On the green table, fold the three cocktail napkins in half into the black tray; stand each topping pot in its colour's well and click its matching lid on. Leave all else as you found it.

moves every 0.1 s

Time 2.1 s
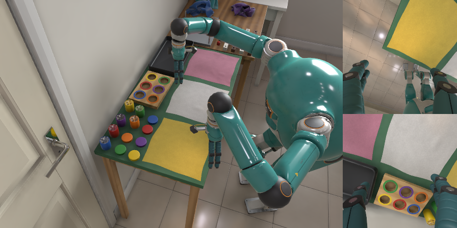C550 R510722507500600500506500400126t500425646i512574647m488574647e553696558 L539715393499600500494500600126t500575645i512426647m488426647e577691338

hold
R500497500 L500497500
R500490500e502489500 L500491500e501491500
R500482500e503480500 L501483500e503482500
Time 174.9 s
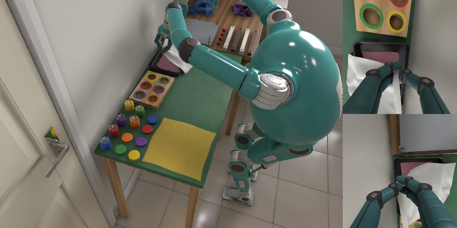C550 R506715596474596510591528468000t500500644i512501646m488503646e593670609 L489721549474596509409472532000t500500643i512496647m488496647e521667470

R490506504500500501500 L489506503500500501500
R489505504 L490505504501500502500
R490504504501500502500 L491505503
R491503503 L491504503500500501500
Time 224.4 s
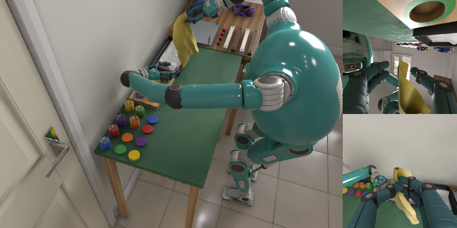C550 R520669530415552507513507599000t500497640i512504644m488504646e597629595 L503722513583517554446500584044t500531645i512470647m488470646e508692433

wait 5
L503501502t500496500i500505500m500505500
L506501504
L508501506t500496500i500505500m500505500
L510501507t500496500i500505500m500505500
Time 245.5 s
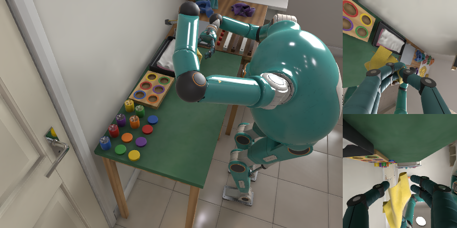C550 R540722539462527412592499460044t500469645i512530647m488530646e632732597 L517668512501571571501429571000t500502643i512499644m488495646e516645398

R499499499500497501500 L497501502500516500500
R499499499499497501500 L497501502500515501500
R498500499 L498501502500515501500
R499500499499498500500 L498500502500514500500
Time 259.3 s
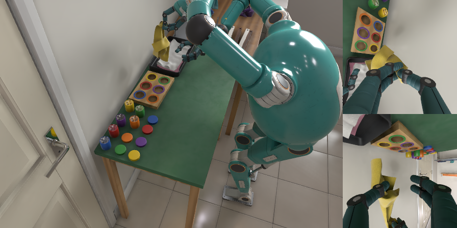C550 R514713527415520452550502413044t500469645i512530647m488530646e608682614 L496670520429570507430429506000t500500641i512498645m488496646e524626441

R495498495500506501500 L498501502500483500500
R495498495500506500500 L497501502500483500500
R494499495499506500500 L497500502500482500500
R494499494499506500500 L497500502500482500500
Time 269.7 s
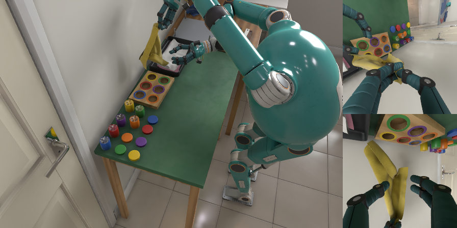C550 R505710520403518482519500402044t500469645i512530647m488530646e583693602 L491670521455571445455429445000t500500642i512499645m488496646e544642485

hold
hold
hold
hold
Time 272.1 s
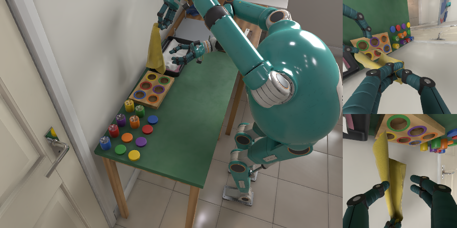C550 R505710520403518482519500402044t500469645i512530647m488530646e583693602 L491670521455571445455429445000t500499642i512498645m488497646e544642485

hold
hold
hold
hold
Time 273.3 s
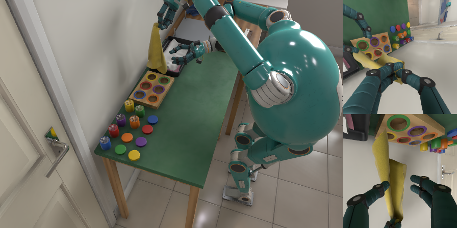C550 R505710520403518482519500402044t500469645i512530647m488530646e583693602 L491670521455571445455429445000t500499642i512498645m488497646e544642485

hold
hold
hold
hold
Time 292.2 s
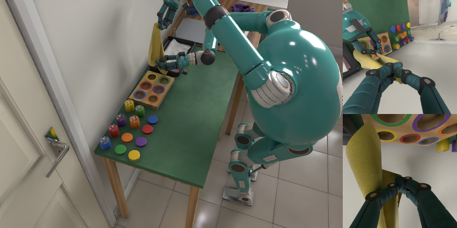C550 R487718515402517504496500400000t500498645i512498645m488503647e567704584 L491670521456571445455430445000t500498641i512498645m488497646e544642485

hold
hold
hold
hold
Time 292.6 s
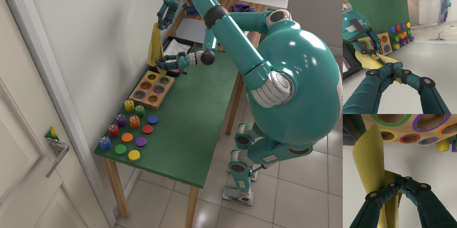C550 R487718515402517504496500400000t500498645i512498645m488503647e567704584 L491670521456571445455430445000t500498641i512498645m488497646e544642485

hold
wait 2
R502500503501499499500 L503501501503506497500e494482485
R503499507502499498500 L506501502507513494500
R504497508502498498500 L507499501508516493500
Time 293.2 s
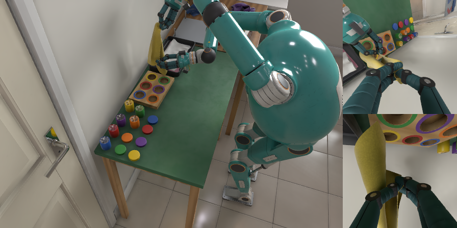C550 R488717517402519503497502400000t500498645i512498645m488503647e568703586 L492671522453576456444435448000t500498641i512498645m488497646e542635479

R505497509503498498500 L508500501508515492500
R506497511503498497500 L507501502511511491500
R505497511503497497500 L506501502514507490500
R506497511504497497500 L505501501515505489500
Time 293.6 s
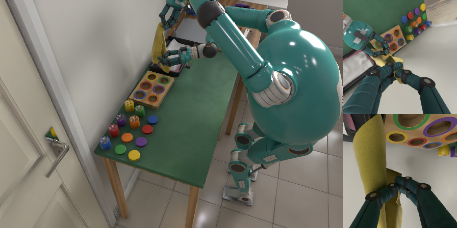C550 R491716521403523500501507400000t500498645i512498645m488503647e571698591 L496672523459588477429453448000t500498641i512498645m488497646e535628466

R507497512504497496500 L505501501516504489500
R507496513504497496500 L505500501516503490500
R507496513504497496500 L505500501516502489500
R508496513504497496500e512481514 L504501501515500488500
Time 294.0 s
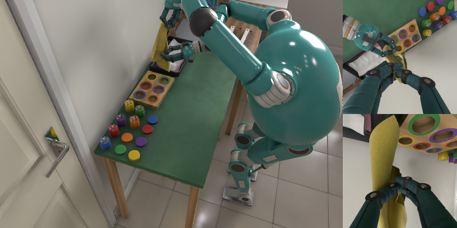C550 R494715527404529497506512401000t500499645i512497645m488503647e576692597 L498672524473596500421478443000t500498641i512498645m488497646e528627453

R508495514504497496500e513479514 L503502500515499489500
R509495515505497496500 L504502500516499489500
R509495515505496495500 L504502500516499488500
R509494515505496495500 L504501500515498488500
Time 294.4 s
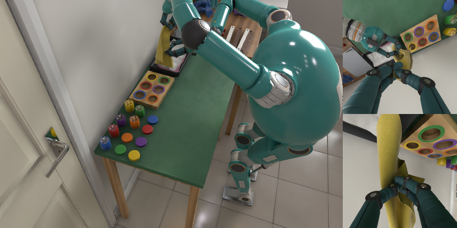C550 R498713533407536495512519403000t500499645i512497644m488503647e583684603 L500673525490597523421506440000t500498641i512498645m488496647e521630441

R510495515505496495500 L504501501514497488500
R510495516505496495500 L504502501514496488500e490510477
R510494516505496495500 L504503500514496487500
R511493516505496495500 L504502500514496487500
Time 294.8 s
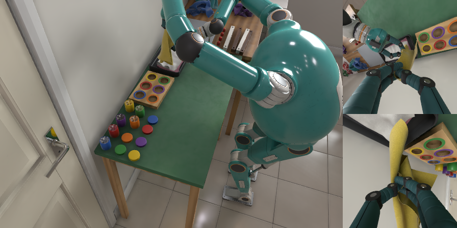C550 R503710540410543492520525405000t500499645i512497644m488503647e591675608 L503674526506590542428533439000t500498641i512498645m488497646e517635431

R511494516505496495500 L504502500514496487500
R511494515505496495500 L504503501513495487500
R511494515506496494500 L504503501512494487500
R511493516507495494500 L505503501512494486500
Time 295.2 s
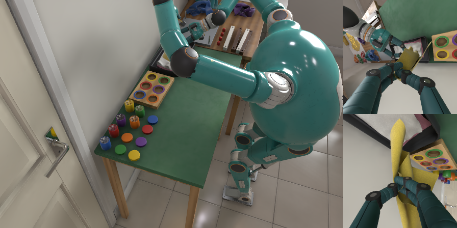C550 R508708547414551491528531409000t500499644i512497644m488503647e601667611 L505675527518578560441557443000t500498641i512498645m488497646e513642422

R511493516507495494500 L505503500512494486500
R511493516507495493500 L505503500511493486500
R512492515507494492500 L505503501511493486500
R512492515507494493500m500474484 L505503501510493486500
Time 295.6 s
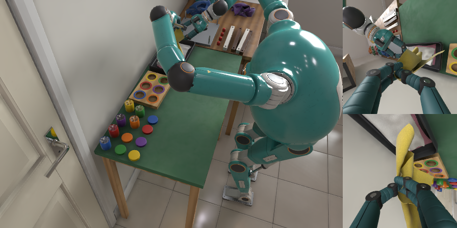C550 R513705554421560490539536415000t500499644i512496644m488502647e610659612 L507676527527562574462577449000t500498641i512498645m488497646e511650414

R512492515508494493500 L506503501509492485500
R512492515508494493500 L506503502509491485500
R512492515508494492500 L506504501509491485500
R513492514508494492500 L507503501508492485500
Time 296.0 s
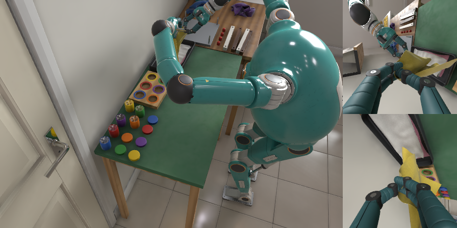C550 R519701560429570490551541424000t500499644i512496644m488502647e618655612 L510677528529546584487589456000t500498641i512498645m488497646e510657407

R513492513508494493500 L507503501507491485500
R513492513507495493500 L507504502506491485500
R512491513507495493500 L507504502505491485500
R512491513508494493500 L507503502505490484500
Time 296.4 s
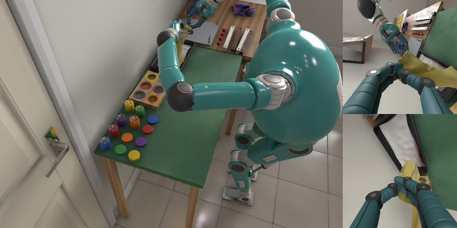C550 R525698566438578493561543433000t500499644i512496644m488502647e623652612 L513678529525532591514592464000t500498641i512499645m488497646e510661402

R513492512508494493500 L507503501505490484500
R513492511507495493500 L508503501504490485500
R513492511507495493500 L509504502503490484500
R512492511507495494500 L509503503502490484500
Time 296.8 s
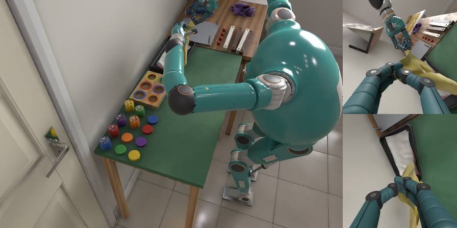C550 R531694571447584497570543443000t500499644i512496644m488502647e626651612 L516679530517522596541587473000t500498641i512499645m488497646e511661399

R512492511506495494500 L508504502500490484500
R512492510506495494500 L509503502499489485500
R511493509507495494500 L510503503498489485500e503480506
R511493509506496494500 L511503503496490485500
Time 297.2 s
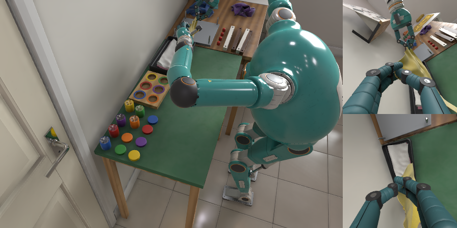C550 R537691575454589501578541453000t500499644i512496644m488502647e628650611 L520680531507520598563575480000t500498641i512498645m488497646e512654401

R510493508506496495500 L511505503492490485500
R510493508506496495500 L511504503490491487500e509465514
R510493508505496495500 L511503504488492488500e511464517
R510494507505496495500 L511504504486494488500e517455521
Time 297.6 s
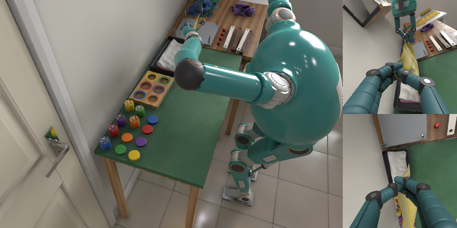C550 R542688579461592506584538460000t500499644i512496644m488502647e628650611 L525683532500535594579558479000t500498640i512498645m488497646e515641406

R509494506505497496500 L511503503485496488500e526445525
R509495506504497496500 L510504503485497488500
R508495506504497496500 L509503503485498488500
R507495505504497496500 L508503502485500487500
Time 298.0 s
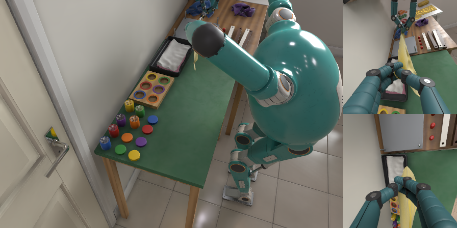C550 R546686581466594510588535467000t500499644i512496644m488502647e629649611 L529685533505554584588537471000t500498640i512498645m488497646e528619418

R506496504503498497500 L507502502487500488500e531468529
R503498503502499498500 L504501501492500493500e516485517
Le505495506
L500501499499500499500
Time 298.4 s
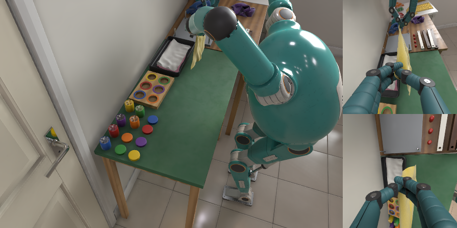C550 R547685582468594511589534469000t500499644i512496644m488502647e628649611 L530685534510562578591526468000t500498640i512498645m488497646e536611426

hold
hold
hold
hold
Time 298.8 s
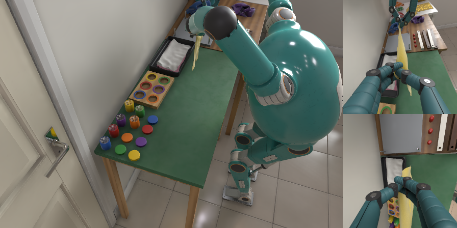C550 R547685582468594511589534469000t500499644i512496644m488502647e628649611 L530685534510562578591525468000t500498640i512498645m488497646e536610426

hold
hold
hold
hold
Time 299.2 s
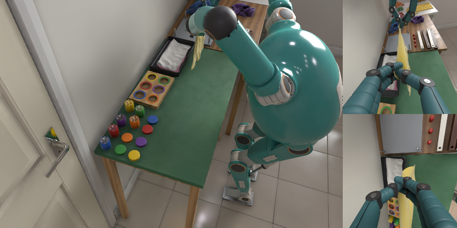C550 R547685582468594511589534469000t500499644i512496644m488502647e628649611 L530685534510562578591525468000t500498640i512498645m488497646e536610426

hold
hold
hold
hold
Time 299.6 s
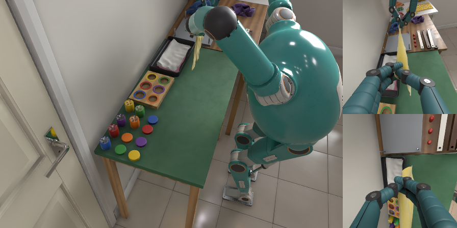C550 R547685582468594511589534469000t500499644i512496644m488502647e628649611 L530685534510562578591525468000t500498640i512498645m488497646e536610426

hold
hold
hold
hold
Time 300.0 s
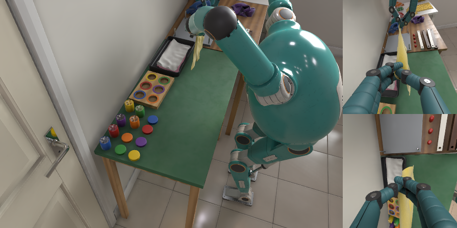C550 R547685582468594511589534469000t500499644i512496644m488502647e628649611 L530685534510562578591525468000t500498640i512498645m488497646e536610426

hold
hold
hold
hold
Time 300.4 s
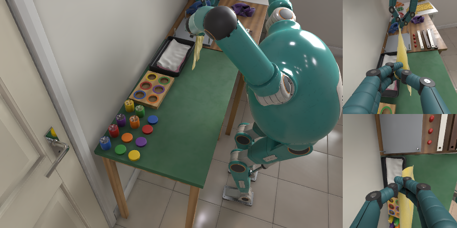C550 R547685582468594511589534469000t500499644i512496644m488502647e628649611 L530685534510562578591525468000t500498640i512498645m488497646e536610426

hold
hold
hold
hold
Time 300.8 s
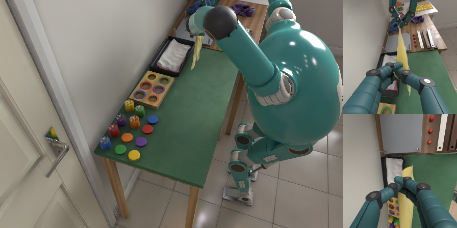C550 R547685582468594511589534469000t500499644i512496644m488502647e628649611 L530685534510562578591525468000t500498640i512498645m488497646e536610426

hold
hold
hold
hold
hold
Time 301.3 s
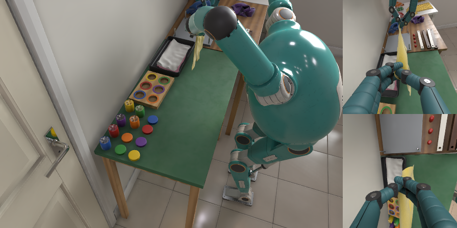C550 R547685582468594511589534469000t500499644i512496644m488502647e628649611 L530685534510562578591525468000t500498640i512498645m488497646e536610426

R500504499 L500505499
R500509498 L500510498
R500511498 L500513498
R499511498 L499513498
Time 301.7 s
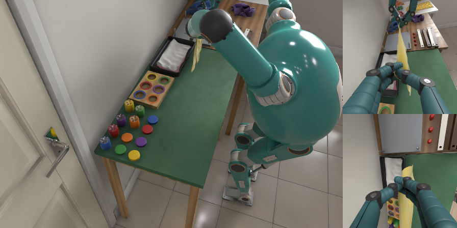C550 R547689581468594511589534469000t500499644i512496644m488502647e628649611 L530690533510562578591525468000t500498640i512498645m488497646e533613426

R500512498 L499514498
R499513499 L500515498
R498512501 L500515498e492509501
R496512501500500499500 L499515498e492510502
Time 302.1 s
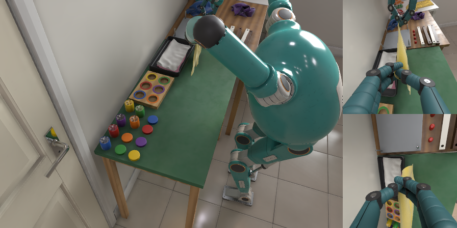C550 R546694581468594511589534469000t500499644i512496644m488502647e628650611 L530696533510562578591525468000t500498640i512498645m488497646e529617426

R492512503500500498500 L499516499
R488512505499500498500e491498500 L497515500
R485512506499500498500 L493515502
R483510506 L488515504
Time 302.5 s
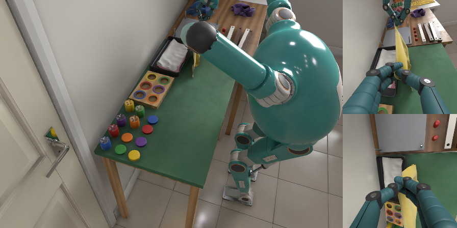C550 R540699582471595510590530469000t500499644i512496644m488502647e624650611 L528703534510562578591525468000t500498640i512498645m488497646e524623427

R482511507500500498500 L483515505
R482510507 L480513506
R482509507500500499500 L480512506
R483508507 L480512505
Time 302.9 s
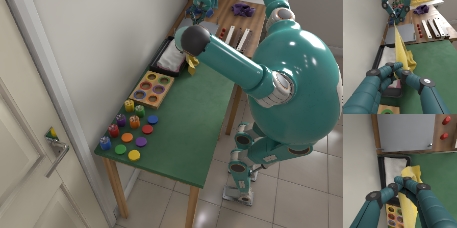C550 R533704585473596509591528469000t500499644i512496644m488502647e617651611 L520708537510562578591525468000t500498640i512498645m488497646e521628431

R482508507500500499500 L480511505
R482508508 L480510506
R481507508 L480509506
R481506507500500499500 L480509506
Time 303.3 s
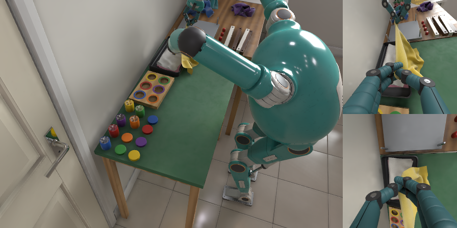C550 R525707588474596509591527469000t500499644i512496644m488502647e610653611 L511712540510562578591525468000t500498640i512498645m488497646e518632435

R481506507 L479508506
R481506508e485500496 L478507506
R481505508 L479507506
R481503507 L480506506
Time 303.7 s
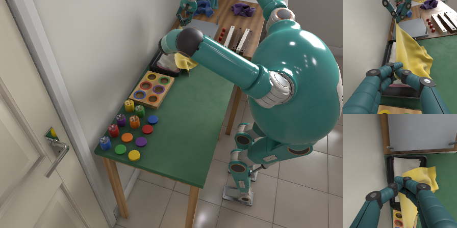C550 R517709591475597509591526469000t500499644i512496644m488502647e603654609 L502715543510562578591525468000t500498640i512498645m488497646e517636440

R482504507 L480506505
R483504507501500501500 L480505505
R483503507501500502500 L481505505
R483502507501500502500 L482505505
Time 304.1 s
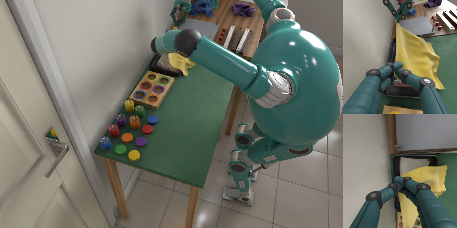C550 R509711593474596509591528469000t500499644i512496644m488502647e597655607 L494717545510562578591525468000t500498640i512498645m488497646e517640444

R484502506501501502500 L482505505
R485502506501501502500 L482504504
R486502506501500502500 L484504504
R487502506 L485503504
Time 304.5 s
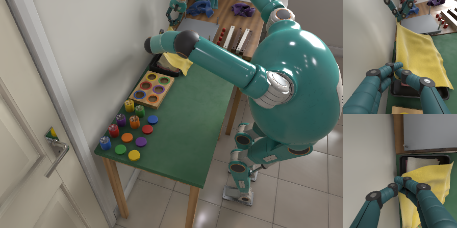C550 R503712596472595510590530469000t500499644i512496644m488502647e593657606 L487719548510562578591526468000t500498640i512498645m488497646e516644449

R488501505501500502500 L486503503
R489500505 L487503503
R490500505 L489502503
R491500504500500501500 L490501502
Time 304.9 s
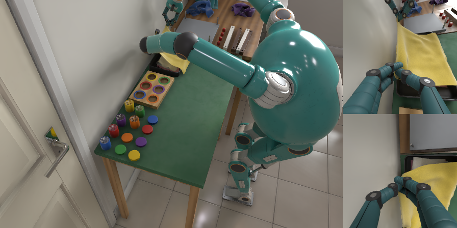C550 R498713597470595510590531469000t500499644i512496644m488502647e589658605 L482719550510562578591526468000t500498640i512498645m488497646e516648452

L494501500
hold
R500499501
hold
